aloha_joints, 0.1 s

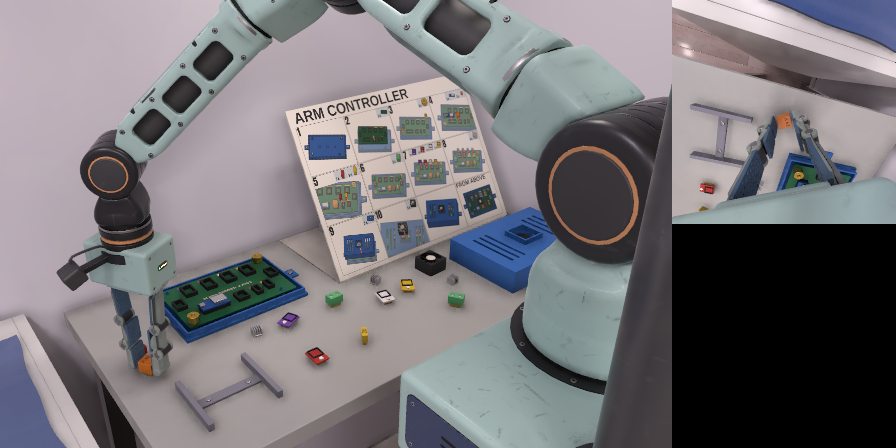R joints 0 64 37 87 -49 46 -64, 538 227 32, 1 0 -100, 86 51 1, 28. Torso joints 407. Base. Camera -210 449 598, 72 -52 -45, -59 -81 -1
[0.008, 1.111, 0.650, 1.524, -0.861, 0.801, -1.113, 0.20, 0.407, 0.000, 0.000, 0.000]

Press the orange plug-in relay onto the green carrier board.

[0.008, 1.111, 0.650, 1.524, -0.861, 0.802, -1.113, 0.00, 0.407, 0.000, 0.000, 0.000]
